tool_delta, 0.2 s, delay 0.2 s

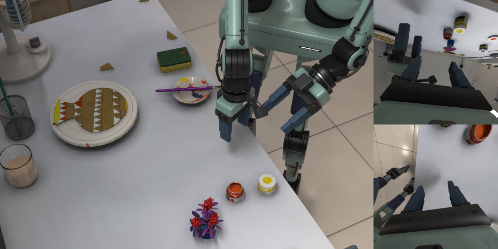R 85 1077 937, 0 100 0, -67 0 -75, 59. L 181 991 893, -76 50 -42, 48 0 -88, 70. Camera 1910, -2 75 66, 100 3 0

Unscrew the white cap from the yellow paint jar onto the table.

R592531499499499536500 L585567548505458501500
